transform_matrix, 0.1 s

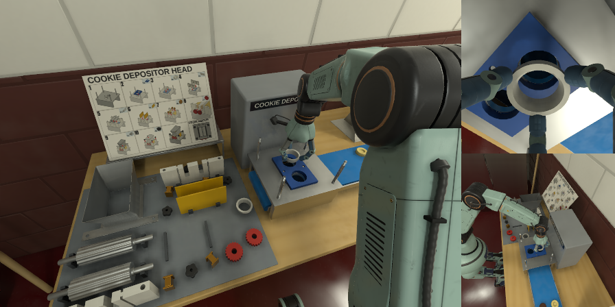R 475 -173 936, 1 1 -100, 26 -96 -1, 53, tips 0 -35 146, 31 18 146, -29 16 146. Base. Camera 56 186 1437, 68 -21 -70, -29 -96 0
matrix: 0.965 0.264 0.008 0.475 0.264 -0.964 0.013 -0.173 0.011 -0.010 -1.000 0.936; gripper: 0.053; thumb: 0.000 -0.035 0.146; index: 0.031 0.018 0.146; middle: -0.029 0.016 0.146
base: 0.000 0.000 0.000

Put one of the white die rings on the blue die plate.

matrix: 0.966 0.257 0.005 0.475 0.257 -0.966 0.006 -0.173 0.006 -0.004 -1.000 0.925; gripper: 0.038; thumb: 0.000 -0.025 0.143; index: 0.018 0.010 0.143; middle: -0.015 0.009 0.142
